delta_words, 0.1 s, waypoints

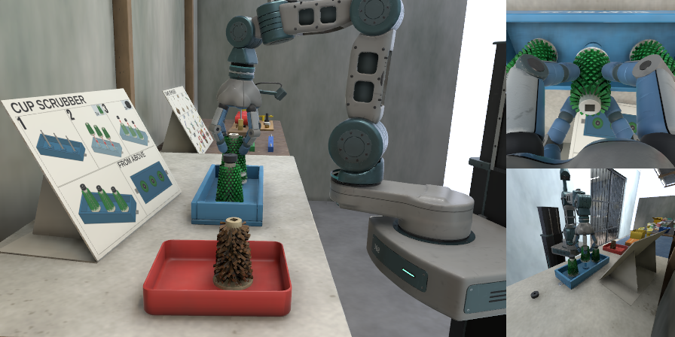R -41 188 1036, -9 100 5, -73 -3 -69, 45, tips 0 -32 157, 32 0 157, 0 33 157, -32 0 157. Base. Camera 329, 1 23 97, 100 -2 0

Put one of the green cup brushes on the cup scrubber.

R right 1 down 38 away 1 ccw 1 close 15t500512495i478502490m499477490r521502491 B500500500
